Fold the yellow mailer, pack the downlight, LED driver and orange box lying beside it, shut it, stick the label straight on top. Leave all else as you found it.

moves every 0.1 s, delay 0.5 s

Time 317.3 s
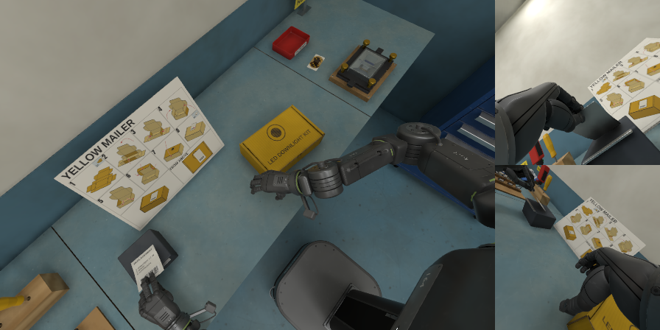C568 R511670293479598498405480525061t512502604i518576606m503576606r489577602l477579590e611643320 L435666237438547562534588467000t513463603i520458606m505456605r492466548l482466543e508652140

hold
hold
hold
hold
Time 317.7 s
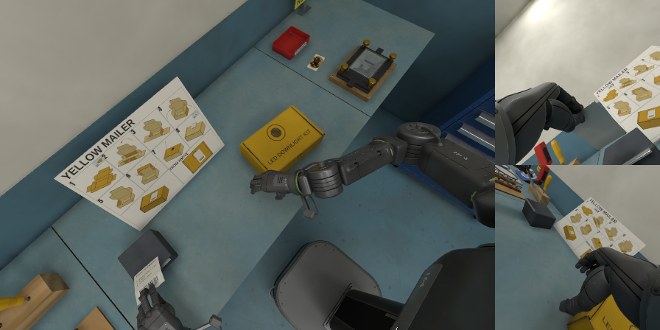C568 R511670293479598498405480525061t512502604i518576606m503576606r489577602l477579590e611643320 L441656230438547562534588467000t513463603i520458606m505456605r492465548l482465543e512648132

hold
B500496498
B500486493
B500471487
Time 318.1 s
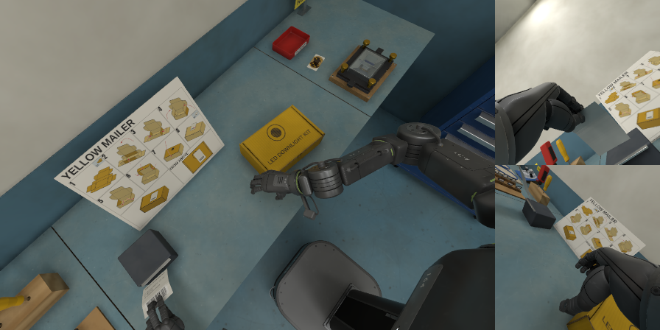C568 R511670293479598498405480525061t512502604i518576606m503576606r489577602l477579590e611643320 L446655225437547562533588467000t513463603i520458606m505456605r491464547l482465543e516643125

B500457480
B500447475
B499442473
Lt508464473i491527483 B499441473
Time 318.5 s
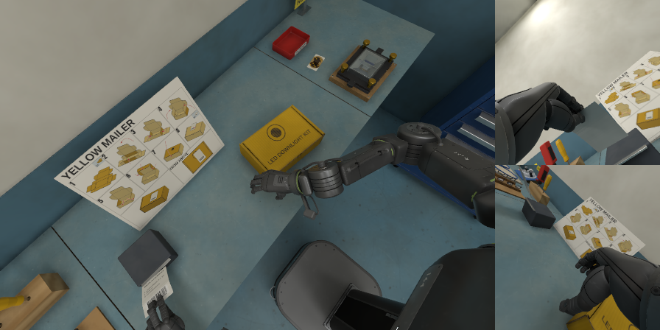C568 R512670294479598498405480526061t512502604i518576606m503576606r489577602l477579590e611643320 L447655226438547563533588467000t513463603i520458606m505456605r491464547l482465543e516643125

B499445475
B500454478
B500467484
B500482491
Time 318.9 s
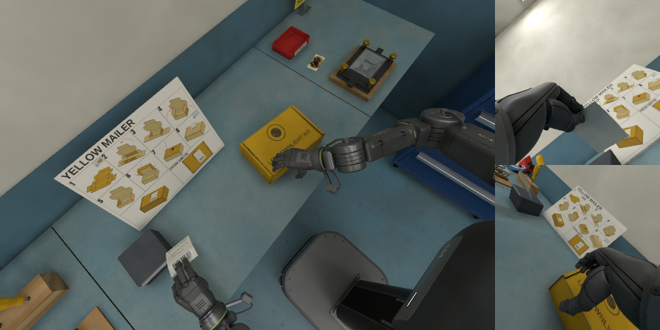C568 R531670314479598499407480532061t512502604i518576606m503576606r489577602l477579590e629643331 L462655250442547566531588465000t513463603i520458606m505456605r491464547l482465543e523643142

hold
hold
hold
hold
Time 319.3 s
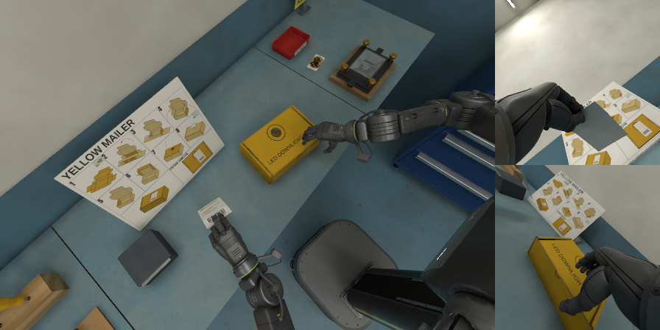C568 R554670334478598501410480538061t512502604i518576606m503576606r489577602l477579590e654643345 L481654275446547570528588463000t513463603i520458606m505456605r491464547l482465543e534643164

hold
hold
hold
hold
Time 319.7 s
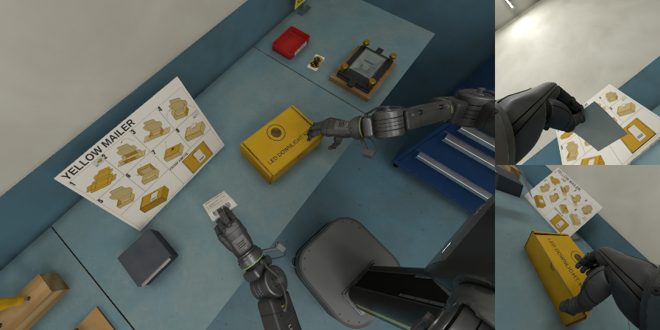C568 R556670335479598501410480539061t512502604i518576606m503576606r489577602l477579590e658643347 L482655277447547571528588463000t513463603i520458606m505456605r491464547l482465543e537643168

R496498508501493501500t500505501i500499500m500498500r500497500l500498501 L510499514
R493497517501486502500t500507501i500493500m500492500r500492500l500492501 L520499530501499501500
R490497525502480503500t500506500i500489499m500490499r500490500l500490501 L528499543
R489496527502479504500i500491500m500495500r500495500l499494500 L530499547502499502500e497528537
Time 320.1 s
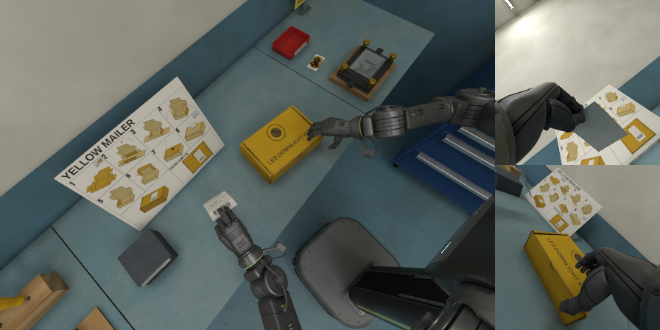C568 R556670336479598501410480539061t512502604i518576606m503576606r489577602l477579590e659643347 L483655278447547571528588463000t513463603i520458606m505456605r491464547l482465543e537643168

R488495527502478504500t500503500i500496500m500496500r500496500l499497500 L530499547
R488494526502479504500t500504500i500499500m500498500 L530499546502500501500t507464474i491527482
R488494527502479504500t500504500i500498500 L530499546502500501500
R488495527502479504500t501515498i500491499m500495499 L531499546
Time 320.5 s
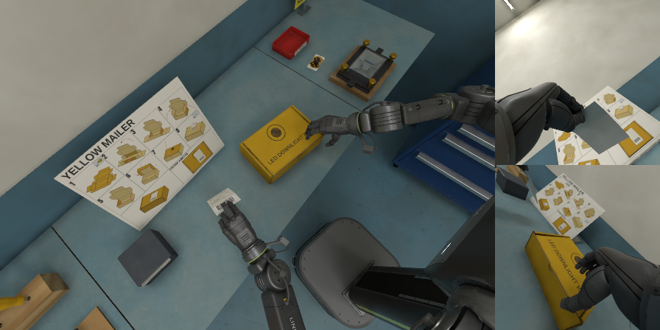C568 R554669339478598500407479530053t513507605i518573606m503572606r489572602l478573592e659642349 L486655283446546571528589463000t513463603i520458606m505456605r491464547l482465543e536646171

R487495528502479504500t500502500i500499500m500499500 L531499546501500501500e510524547
R487495527503479504500t500499500i500502500m500501500 L531499546502500501500e511521548
R487494526503478504500 L530499546502499502500e513519549
R488494524502479504500 L530499546
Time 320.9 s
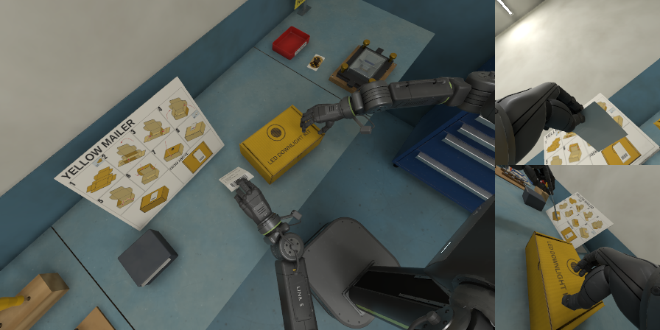C568 R550668347475597496403475505042t513511605i517566605m503566606r489567602l477568592e658634353 L495655299445544571527590465000t513463603i520458606m505456605r491464547l482465543e536656184

R491496515501485503500 L530499546501500501500
R496497507501492502500 L530499546502500501500
R499498501501497501500 L530499546502500501500
L531499545e516504548
